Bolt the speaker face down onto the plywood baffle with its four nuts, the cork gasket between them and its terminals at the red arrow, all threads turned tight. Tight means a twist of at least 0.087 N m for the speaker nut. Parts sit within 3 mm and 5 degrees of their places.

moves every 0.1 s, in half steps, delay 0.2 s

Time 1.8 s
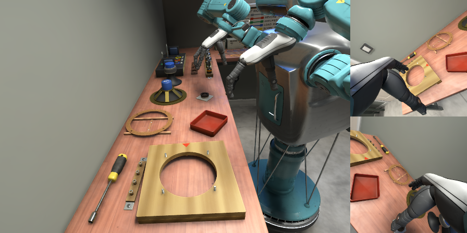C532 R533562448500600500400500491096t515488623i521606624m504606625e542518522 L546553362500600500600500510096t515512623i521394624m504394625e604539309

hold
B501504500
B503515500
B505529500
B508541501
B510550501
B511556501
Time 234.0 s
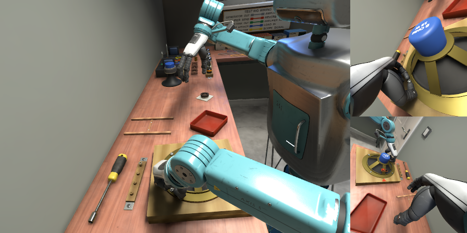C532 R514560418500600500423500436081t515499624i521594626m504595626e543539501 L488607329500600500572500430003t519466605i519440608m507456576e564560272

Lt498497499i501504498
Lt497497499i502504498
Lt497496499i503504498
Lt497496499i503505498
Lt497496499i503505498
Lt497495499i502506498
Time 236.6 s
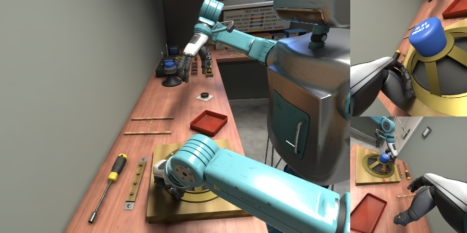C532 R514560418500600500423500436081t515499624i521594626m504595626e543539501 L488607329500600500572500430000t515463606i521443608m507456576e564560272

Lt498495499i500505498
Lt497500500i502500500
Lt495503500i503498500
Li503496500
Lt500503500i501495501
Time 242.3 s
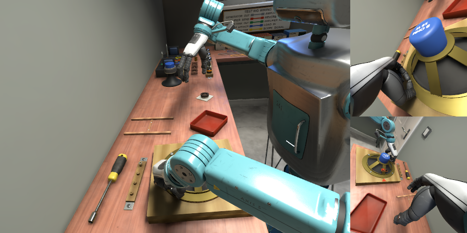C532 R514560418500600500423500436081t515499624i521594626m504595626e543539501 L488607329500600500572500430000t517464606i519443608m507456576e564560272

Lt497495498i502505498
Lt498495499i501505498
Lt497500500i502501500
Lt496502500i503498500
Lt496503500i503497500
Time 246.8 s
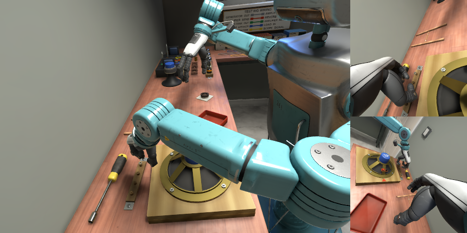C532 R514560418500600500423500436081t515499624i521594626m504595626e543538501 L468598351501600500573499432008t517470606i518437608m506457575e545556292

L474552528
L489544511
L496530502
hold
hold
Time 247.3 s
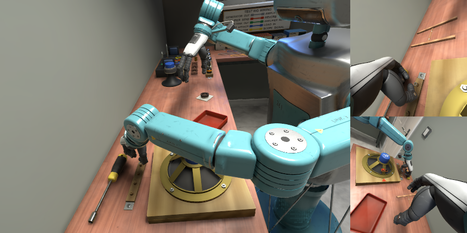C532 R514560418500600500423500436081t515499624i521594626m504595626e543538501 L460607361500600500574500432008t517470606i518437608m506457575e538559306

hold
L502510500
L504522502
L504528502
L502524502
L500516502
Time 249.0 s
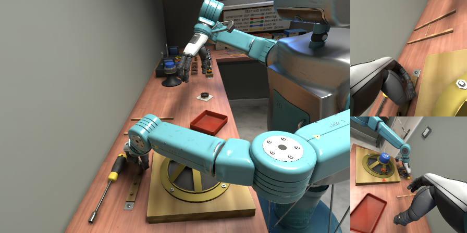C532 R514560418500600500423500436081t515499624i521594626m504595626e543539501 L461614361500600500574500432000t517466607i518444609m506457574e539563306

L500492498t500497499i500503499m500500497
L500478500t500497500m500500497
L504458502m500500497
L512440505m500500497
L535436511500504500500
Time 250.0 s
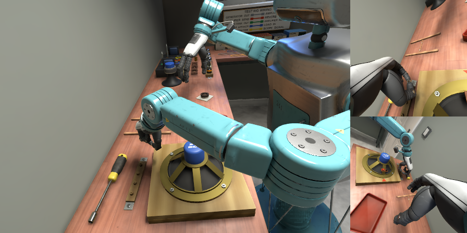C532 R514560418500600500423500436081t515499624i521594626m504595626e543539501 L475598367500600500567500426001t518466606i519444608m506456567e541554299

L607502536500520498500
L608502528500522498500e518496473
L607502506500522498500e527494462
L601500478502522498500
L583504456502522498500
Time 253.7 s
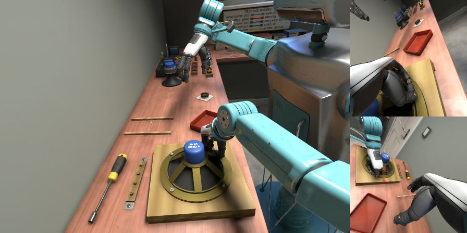C532 R514560418500600500423500436081t515499624i521594626m504595626e543539501 L521607364500600500550500413007t518470606i519441607m506456567e559558276

L502500498500472500500m500500505
L502498498500470500500
L500498500500476500500m500500502
hold
Lm500500501
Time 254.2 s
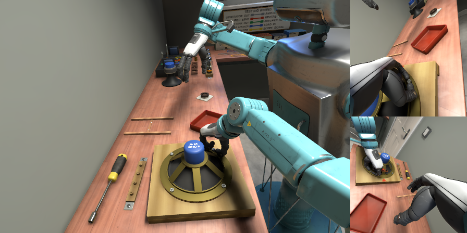C532 R514560418500600500423500436081t515499624i521594626m504595626e543539501 L521607364500600500570500429005t518468606i519439607m506456573e559558276

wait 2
Lt500496501i500504501
hold
Lt500496500i500505500
Lt500502500
Lt500500499m500500499
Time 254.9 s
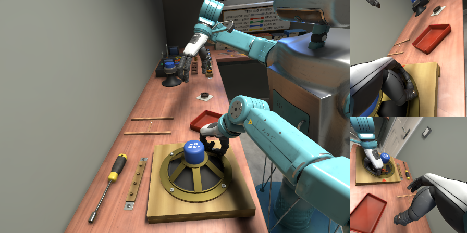C532 R514560418500600500423500436081t515499624i521594626m504595626e543539501 L521607364500600500572500431001t518465607i518442608m506457574e559558276

Lt500499498i500502498m500500497
Lt500497498i500503498
Lm500500497
Lt500499500m500500497
Lm500500497
Lm500500497
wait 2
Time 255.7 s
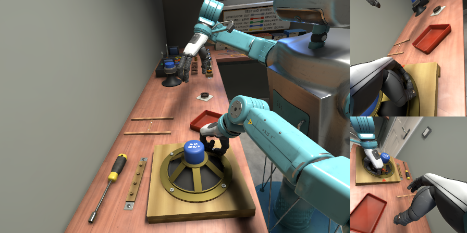C532 R514560418500600500423500436081t515499624i521594626m504595626e543539501 L521607364500600500572500431001t518465606i518443607m506456568e559558276

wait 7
Li500500499m500500501
Lt500502500i500496500m500500502
Li500495500m500500503
Lt501502500m500500503
Lm500500503
hold
Li500501500m500500502
Lt501498500i500503500
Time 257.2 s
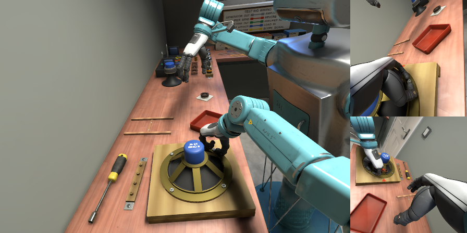C532 R514560418500600500423500436081t515499624i521594626m504595626e543539501 L521607364500600500572500431005t518467606i518438607m506457572e559558276

Lt500496499i500506499
Lt500494499i501508499m500499501
Lt499496499
hold
Lt498496499i501504498m500500501
Lt497496499i502504498
Lt497496499
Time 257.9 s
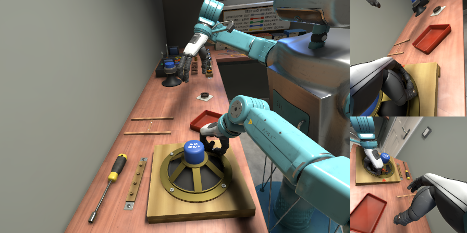C532 R514560418500600500423500436081t515499624i521594626m504595626e543539501 L521606364500600500572500430000t518465606i519443608m506456573e559558276

Lt497495498i503505498
L500502498t497495498
Lt497495498i502505498
Li501505498
Lt497500500i502501499
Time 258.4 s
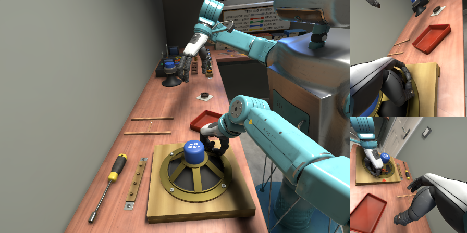C532 R514560418500600500423500436081t515499624i521594626m504595626e543539501 L522606364500600500572500430000t514463606i523444608m506456574e559558276

Lt495503501i503498500
Lt496503500i503497500
Lt499503500i500496500
Lt504504500i496495500
Lt508504501i492496500
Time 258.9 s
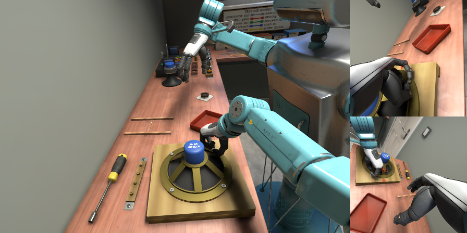C532 R514560418500600500423500436081t515499624i521594626m504595626e543539501 L522607364500600500572500431000t510463605i527444608m506456574e559558276

Lt509503501i492497500
Lt506500500i495501500
Lt502498499i498504499
Lt500495499i500507499
Lt499495499i501507499
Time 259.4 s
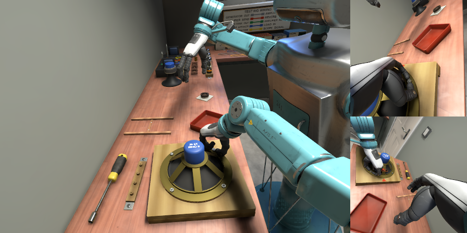C532 R514560418500600500423500436081t515499624i521594626m504595626e543539501 L521607363500600500572500431004t519467606i519439608m506456574e559558276

hold
Lt498497499
Li502504498
Lt497497499
Lt497496499i503505498
Lt497496499
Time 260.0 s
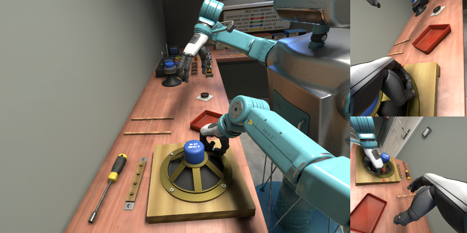C532 R514560418500600500423500436081t515499624i521594626m504595626e543539501 L521607364500600500572500430000t517464605i519443608m506456574e559558276

Lt497495499i502506498
hold
Lt497499500i502502499m500500501
Lt496502500i503499499
Lt496503500i504497499
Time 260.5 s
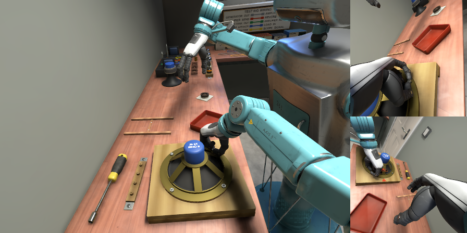C532 R514560418500600500423500436081t515499624i521594626m504595626e543539501 L522607364500600500572500430000t512462606i524445608m506456574e559558276

Lt498503500i502497500
Lt502504500i497496500
Lt507504501i493496501
Lt509504501i491496500
Lt507501500i494499500
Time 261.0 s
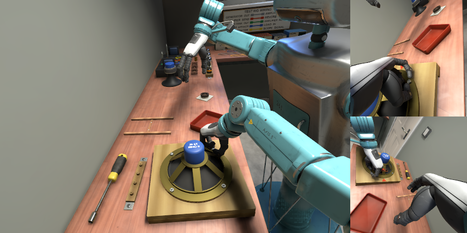C532 R514560418500600500423500436081t515499624i521594626m504595626e543539501 L522607364500600500572500431000t510464605i527442607m506456575e559558276

Lt503499499i497503499
Lt501496499i500506499
Lt500495499i501507499
Lt499496500
hold
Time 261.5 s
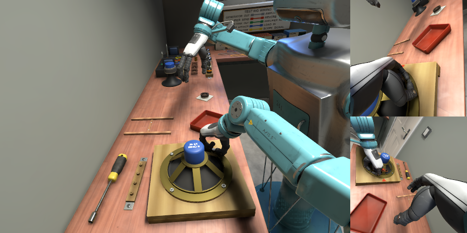C532 R514560418500600500423500436081t515499624i521594626m504595626e543539501 L521607363500600500572500431002t519466605i518441607m506456575e559558276

Lt498497499i501504498
Lt497497499i502505498
Lt497496499i503505498
Lt497496499
Lt497496499i502505498
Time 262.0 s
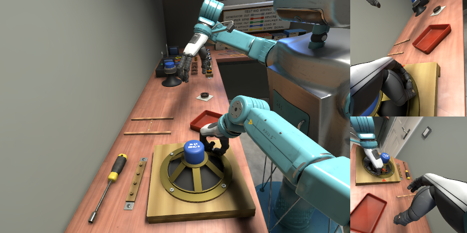C532 R514560418500600500423500436081t515499624i521594626m504595626e543539501 L521607364500600500572500431000t517463605i519443608m506456575e559558276

Lt498495499i502506498
Lt498495499
Lt496501500i502500499
Lt496503500i503497500
Li503496500
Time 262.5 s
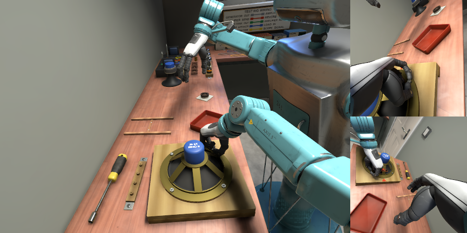C532 R514560418500600500423500436081t515499624i521594626m504595626e543539501 L522607363500600500572500431000t512462606i525446608m506456575e559558276

Lt500504500i499496500
Lt505504501i494495500
Lt508504501i491496500
Lt509502500i493498500
Lt505500500i496502500
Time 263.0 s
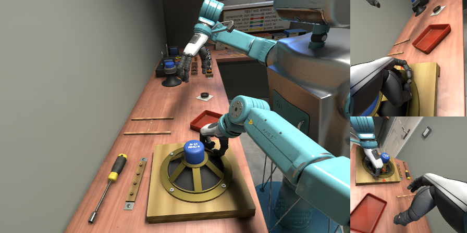C532 R514560418500600500423500436081t515499624i521594626m504595626e543539501 L521607363500600500572500431002t511465605i525440608m506456575e559558276

Lt502497499i499505499
Lt500495499i501507498
Lt499495499i501506498
hold
Lt498497499
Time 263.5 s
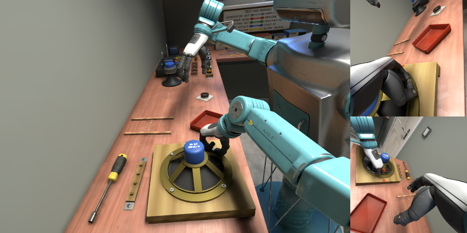C532 R514560418500600500423500436081t515499624i521594626m504595626e543539501 L521607363500600500572500431001t519465605i519442607m506456575e559558276

Lt498497499i502505499
Lt497497499i503505499
Lt496496499i503505498
Li502506498
Lt497495499i501505498
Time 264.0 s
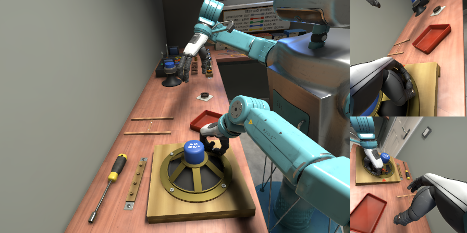C532 R514560418500600500423500436081t515499624i521594626m504595626e543539501 L521607364500600500572500431000t516463605i520443608m506456575e559558276

Li501505498
Lt497500500i502501499
Lt496502500i504499499
Lt496503500i504497500
Lt498503500i501496500
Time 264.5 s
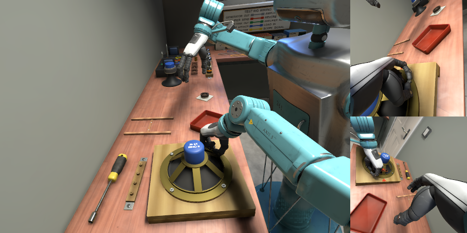C532 R514560418500600500423500436081t515499624i521594626m504595626e543539501 L522607363500600500572500430000t511462606i525445608m506456575e559558276

Lt503504500i496495500
Lt507504500i492496500
Lt509503500i492497500
Lt506501500i494500500
Lt503498500i498504499
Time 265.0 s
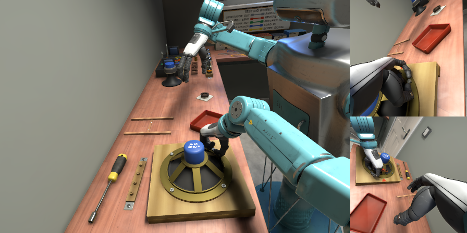C532 R514560418500600500423500436081t515499624i521594626m504595626e543539501 L521607363500600500572500431003t513466605i524439608m506456575e559558276

Lt500496500i500507499
Lt500495499i501507499
Lt499496499
Lt499497499
Lt498497499i502504498
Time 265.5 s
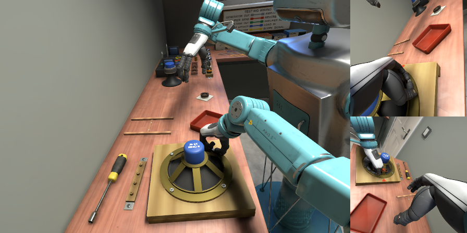C532 R514560418500600500423500436081t515499624i521594626m504595626e543539501 L521607363500600500572500431000t519464605i519443608m506456575e559558276

Lt497497499i502505498
Lt497496499i503505498
Lt497496499
Lt497495499i502506498
Li501506498
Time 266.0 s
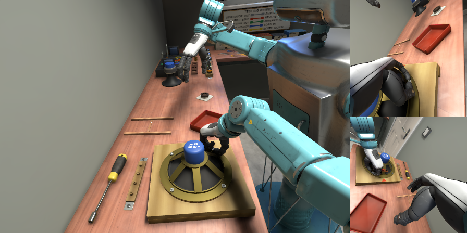C532 R514560418500600500423500436081t515499624i521594626m504595626e543539501 L521607364500600500572500431000t515463605i521443608m506456575e559558276

L500502500
Lt497501500i503500499
Lt496503500i504497500
Li503496500
Lt501504500i499495500
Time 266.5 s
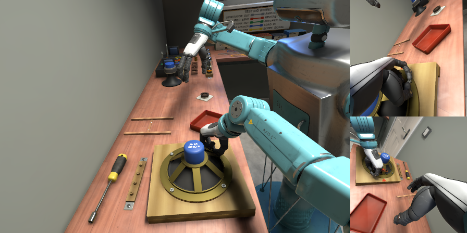C532 R514560418500600500423500436081t515499624i521594626m504595626e543539501 L522607364500600500572500431000t511462606i525445608m506456575e559558276

Lt506504500i494496500
Lt509504500i491497500
Lt508502500
Lt504499500i496502499
Lt501497500i499506499
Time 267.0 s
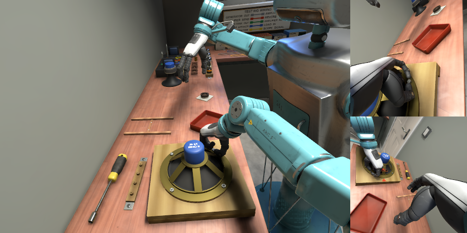C532 R514560417500600500423500436081t515499624i521594626m504595626e543539501 L521607363500600500572500431004t515467605i522439608m506456575e559558276

Lt500494499i501507499
Lt499495499i501506499
hold
Lt498497499
Lt497496499i502505498
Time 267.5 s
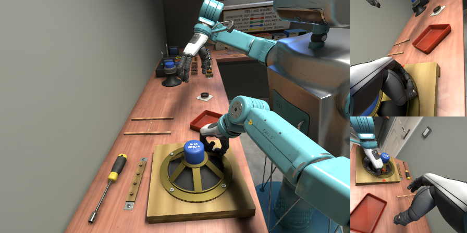C532 R514560418500600500423500436081t515499624i521594626m504595626e543539501 L521607364500600500572500431000t519465606i519443608m506456575e559558276

Lt497496499i503505498
Lt496495499i503505498
Li502505498
Lt498495499i502506498
hold
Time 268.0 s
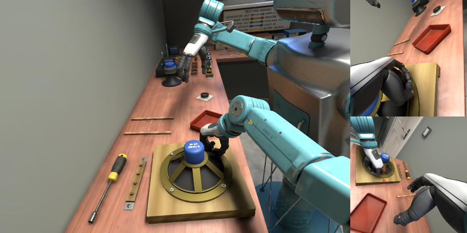C532 R514560418500600500423500436081t515499624i521594626m504595626e543539501 L521607364500600500572500431000t515463606i522443608m506456575e559558276

Lt497500499i502501499
Lt495503500i503497500
Lt496503500
Lt499503500i500496500
Lt504504500i496496500
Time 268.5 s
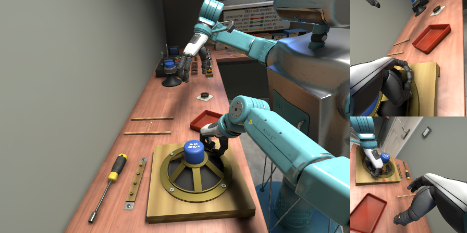C532 R514560418500600500423500436081t515499624i521594626m504595626e543539501 L522607364500600500572500431000t510462606i526445608m506456575e559558276

Lt508504500i492496500
Lt509503500i492497500
Lt506500500i495501500
Lt502498500i498504499
Lt500495499i500507498
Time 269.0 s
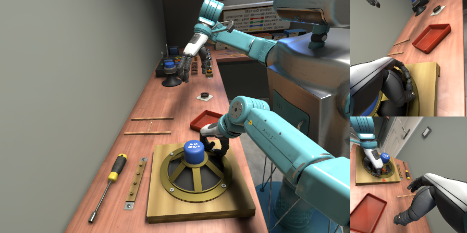C532 R514560418500600500423500436081t515499624i521594626m504595626e543539501 L521607363500600500572500431004t517467605i520439608m506456575e559558276

Lt499495499i501507498
hold
Lt498497499
Li502505498
Lt497496498i503505498
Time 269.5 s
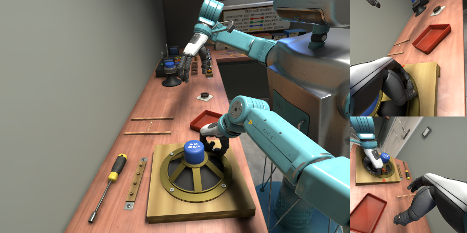C532 R514560418500600500423500436081t515499624i521594626m504595626e543539501 L521607364500600500572500431000t518465606i518443608m506456575e559558276

Lt497495499i503505498
Lt497495499i503505498
Lt498495499i502506498
Lt498495499
Lt497499500i501502500
